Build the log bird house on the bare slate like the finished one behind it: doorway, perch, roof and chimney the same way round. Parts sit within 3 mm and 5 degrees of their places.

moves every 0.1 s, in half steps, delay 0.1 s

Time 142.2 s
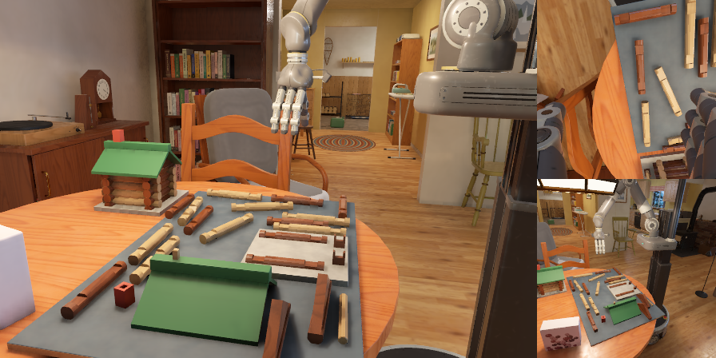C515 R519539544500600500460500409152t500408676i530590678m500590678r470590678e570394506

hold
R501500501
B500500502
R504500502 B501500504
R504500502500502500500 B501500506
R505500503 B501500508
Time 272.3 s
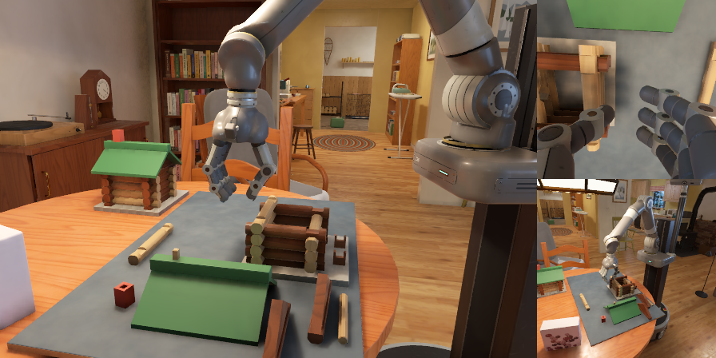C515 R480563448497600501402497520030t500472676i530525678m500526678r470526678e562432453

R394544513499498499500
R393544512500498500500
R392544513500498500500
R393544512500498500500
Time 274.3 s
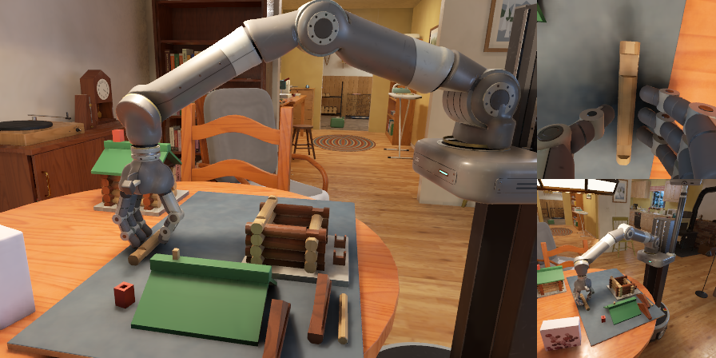C515 R433592453500600500401500517030t500472676i530525678m500526678r470526678e522481454

R500506500i500495500m500496500r500495500
Rt500505500i500495500r500495500
Rt500504500i500495500m500496500r500495500
R500500500t500504500i500495500m500496500r500495500
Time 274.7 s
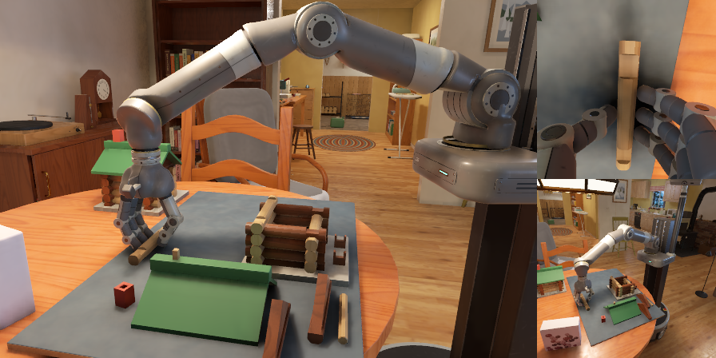C515 R433594453500600500401500517023t500476676i530521678m500522678r470521678e522482454

Rt500499500i500499500m500496500r500499500
Rm500496501
R500500500t500506498i500497499m500499500r500497499
R500488500t500512496i500494498m500498499r500494498
R501472501t500516494i500492497m500496497r500492497
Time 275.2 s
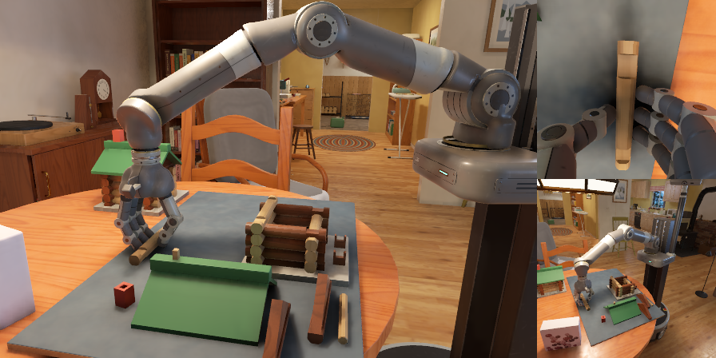C515 R433594453500600500401500517021t500475676i530519678m500519679r470520678e522482454

R506446500t500514495m500495497
R514428498i500492497m500494497
R536430495m500494498
R560444492500502500500
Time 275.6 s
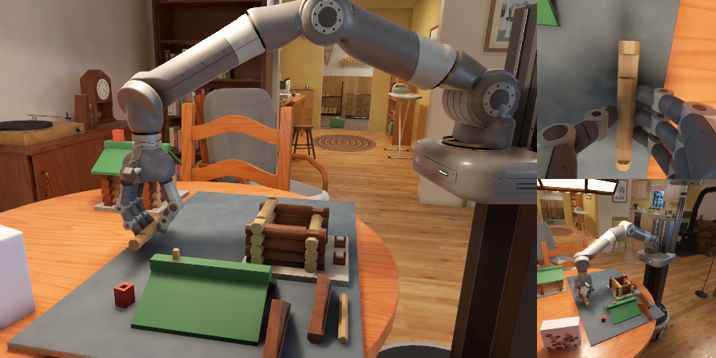C515 R434583453500600500401500517019t500478675i530519678m500519677r470519678e525474454

R586456488
R603464486
R611470484
R616470486
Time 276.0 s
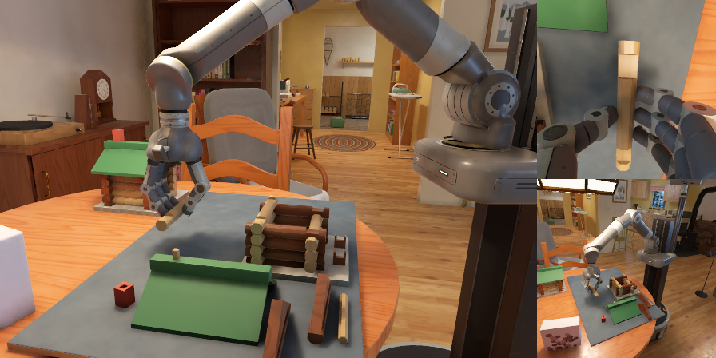C515 R452573450499600500402499517019t500478675i530519678m500519677r470519678e538453453

R616468486500502497500
R617468484
R617470484
R617470484
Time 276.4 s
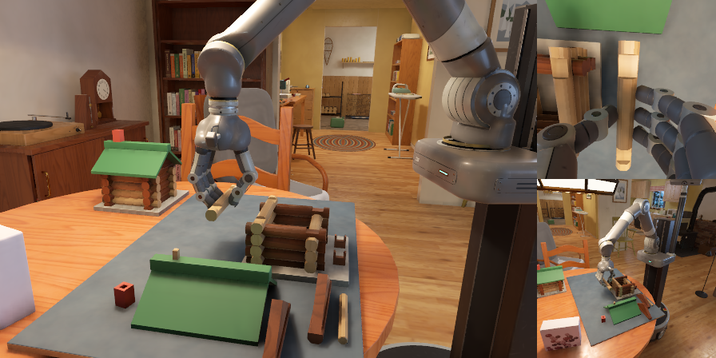C515 R478566447499600500402499518019t500478675i530519678m500519677r470519678e556436452

R616470486500502497500
R614470484
R610474485
R601484488
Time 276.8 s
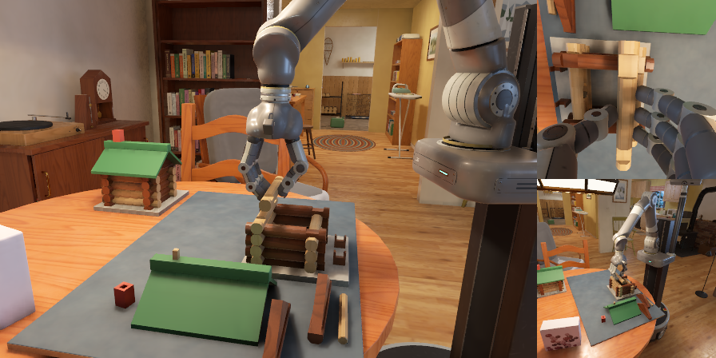C515 R504559444499600500402499519019t500478675i530519678m500519677r470519678e578424454

R577506491
R552528492
R530540495
R514542498
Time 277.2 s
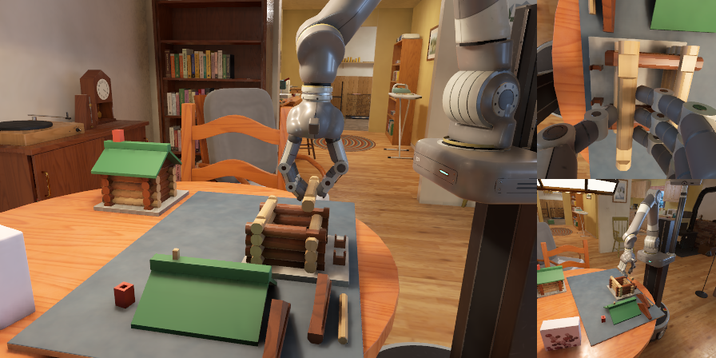C515 R522560441499600500402499519019t500478675i530519678m500519677r470519678e589420456

R506532500
R500518500
R500508500
hold
